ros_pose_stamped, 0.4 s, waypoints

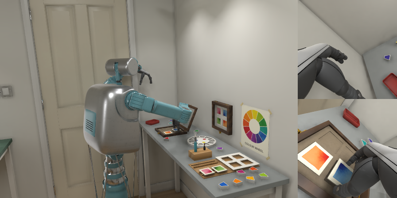R 553 -18 31, 0 0 -100, 30 95 0, 38, tips 15 10 125, 15 82 126, 6 44 69. L 550 380 373, 0 0 -100, -100 0 0, 96, tips 15 12 123, 21 -106 124, 4 -106 125. Base. Camera -629 -1401 622, 55 81 -18, 82 -57 -5
right_pose: {position: {x: 0.5529, y: -0.0183, z: 0.0306}, orientation: {x: 0.152, y: 0.988, z: 0.000, w: 0.002}}
right_gripper: {position: 0.0378}
right_thumb: {thumb_x: 0.0148, thumb_y: 0.0099, thumb_z: 0.1246}
right_index: {index_x: 0.0148, index_y: 0.0816, index_z: 0.1255}
right_middle: {middle_x: 0.0060, middle_y: 0.0437, middle_z: 0.0686}
left_pose: {position: {x: 0.5503, y: 0.3801, z: 0.3732}, orientation: {x: 0.707, y: -0.707, z: 0.001, w: 0.001}}
left_gripper: {position: 0.0960}
left_thumb: {thumb_x: 0.0152, thumb_y: 0.0120, thumb_z: 0.1231}
left_index: {index_x: 0.0212, index_y: -0.1057, index_z: 0.1242}
left_middle: {middle_x: 0.0041, middle_y: -0.1062, middle_z: 0.1253}
base: {forward: 0.0000, left: 0.0000, turn_left: 0.000}

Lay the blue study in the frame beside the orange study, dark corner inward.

right_pose: {position: {x: 0.5527, y: -0.0182, z: 0.0274}, orientation: {x: 0.152, y: 0.988, z: 0.001, w: 0.002}}
right_gripper: {position: 0.0380}
right_thumb: {thumb_x: 0.0150, thumb_y: 0.0088, thumb_z: 0.1246}
right_index: {index_x: 0.0148, index_y: 0.0826, index_z: 0.1255}
right_middle: {middle_x: 0.0060, middle_y: 0.0437, middle_z: 0.0692}
left_pose: {position: {x: 0.5504, y: 0.3801, z: 0.3733}, orientation: {x: 0.707, y: -0.707, z: 0.001, w: 0.001}}
base: {forward: 0.0000, left: -0.0002, turn_left: 0.000}
